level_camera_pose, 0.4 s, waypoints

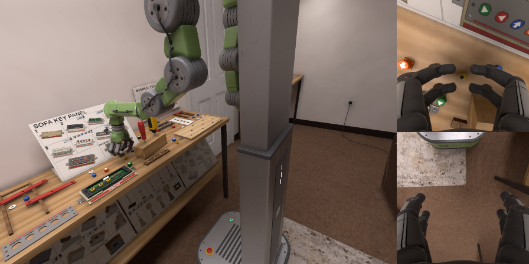R 379 640 1020, 1 100 0, -78 1 63, 126, tips 18 -74 147, 18 74 147, -18 74 147, -18 -74 147. L -449 477 816, -14 99 5, 34 0 94, 20, tips 18 18 130, 18 -18 130, -18 -18 130, -18 18 129. Base. Camera 1330, -4 43 90, 100 9 0
R595660505501600500422501563126t500500500i500500500m500500500r500500500 L388619454486599505534500594020t500500500i500500500m500500500r500500500 B500500500

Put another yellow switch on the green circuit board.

R595660505501600500423500563126 L386621454482598508540500591022t500501501i500500501m500500501r500500501
